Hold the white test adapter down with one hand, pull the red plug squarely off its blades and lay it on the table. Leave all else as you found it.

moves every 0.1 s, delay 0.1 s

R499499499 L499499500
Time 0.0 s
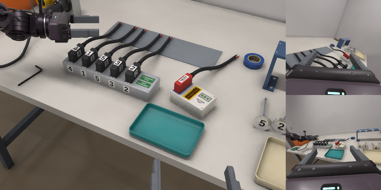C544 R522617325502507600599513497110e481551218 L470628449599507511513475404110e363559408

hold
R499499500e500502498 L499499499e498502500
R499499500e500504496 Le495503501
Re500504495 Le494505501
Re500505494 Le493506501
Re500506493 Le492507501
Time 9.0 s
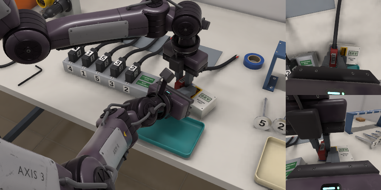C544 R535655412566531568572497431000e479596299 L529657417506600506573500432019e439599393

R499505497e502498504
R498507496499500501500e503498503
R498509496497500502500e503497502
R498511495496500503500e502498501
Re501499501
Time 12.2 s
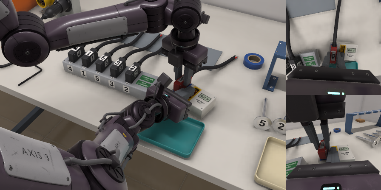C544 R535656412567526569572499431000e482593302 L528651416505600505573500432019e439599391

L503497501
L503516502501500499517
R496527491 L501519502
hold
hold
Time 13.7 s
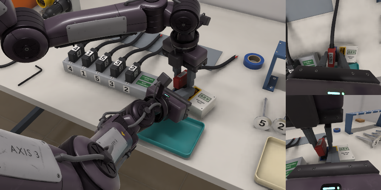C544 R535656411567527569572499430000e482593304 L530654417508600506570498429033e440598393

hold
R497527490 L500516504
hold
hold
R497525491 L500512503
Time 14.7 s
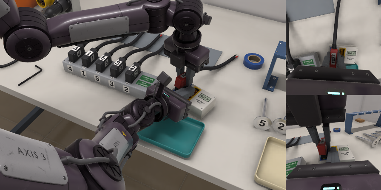C544 R535656412567527569572498430000e482593303 L530653418506600508572501431019e441598394

L502495500
hold
hold
hold
hold
hold
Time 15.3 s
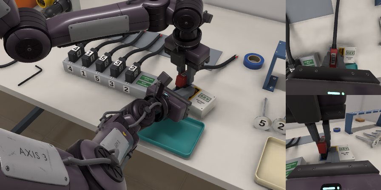C544 R535656412567528569572499430000e483593303 L530652418507599507571500430019e440599393

L500502501
hold
hold
R499514495 L503496504501500499500
R501507497 L507492508503499497500
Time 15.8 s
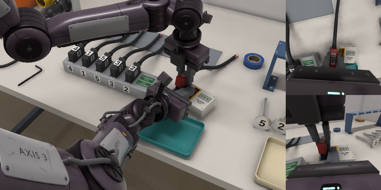C544 R535656412567528569572499430000e483593303 L530652418507599507571500430019e440599394

R501501496 L514489515505498495500
R500495491 L519489521506497494500
R496489480 L520493524507497494500e508491518
R490485473 L519501522507497493500
R489486469 L514513515506497494500
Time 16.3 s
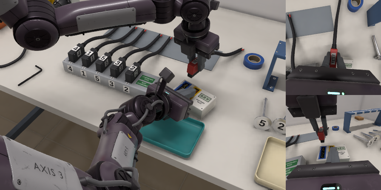C544 R534653406566534567572497430000e488594294 L540649429516597518575500433019e443596400

R489487470 L508523509504498496500
R490487471 L503526505
R492487472 L500524501
R494489475 L498517499
R496491480 L498510498
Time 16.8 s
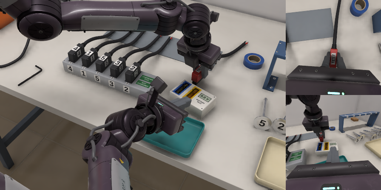C544 R529645390566534567572497431000e494593275 L543661433519595523576500435019e445593405

R497493487 L499506499
R498496492 L499505499
hold
hold
hold
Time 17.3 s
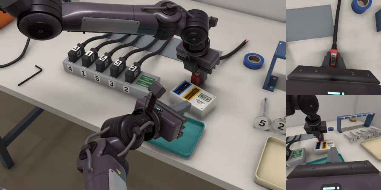C544 R528643385566534567572497431000e495592268 L543664433520595523576500435019e445593405

R499499499
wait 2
L499499499
L498499498
hold
L499499499
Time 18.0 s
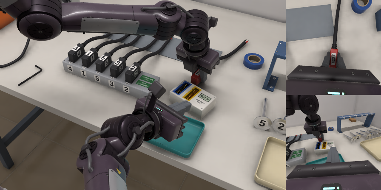C544 R528643385566534567572496431000e495592268 L543664433520595523576500435019e445593405

hold
hold
L499499499500500500513
hold
hold
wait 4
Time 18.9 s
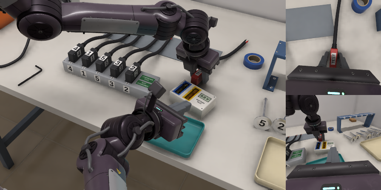C544 R528643385566534567572496431000e495592268 L543663433520595523576500435032e445593405

L499494499
L498487498
L496477497
L495468495
L495463494
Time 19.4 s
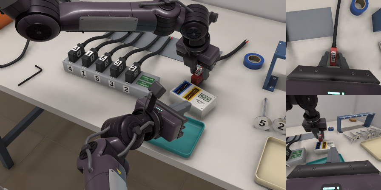C544 R528643385566534567572497431000e495592268 L543658432520595523576500435032e443594405

L496461494
L496468496
L497476497
L498486497
hold
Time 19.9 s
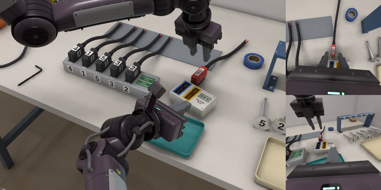C544 R528643385566534567572496431000e495592268 L541640430520595523576500435032e442596403

hold
R499499499500500500536
hold
hold
hold
hold
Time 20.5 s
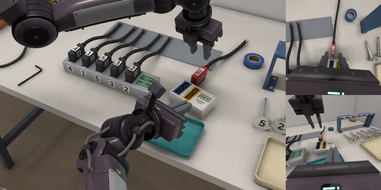C544 R528643385566534567572497431009e495592268 L541639430520595523576500435032e442596402

hold
hold
hold
hold
hold
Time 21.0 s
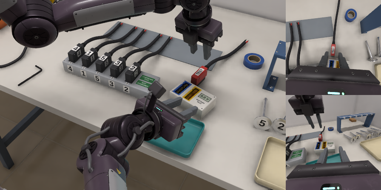C544 R528643385566534567572497431036e495592268 L541639430520595523576500435032e442596402

hold
hold
hold
hold
hold
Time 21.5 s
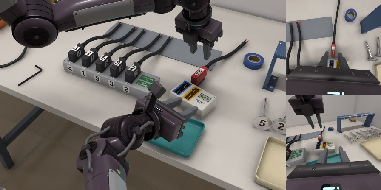C544 R528643385566534567572497431036e495592268 L541639430520595523576500435032e442596402

done
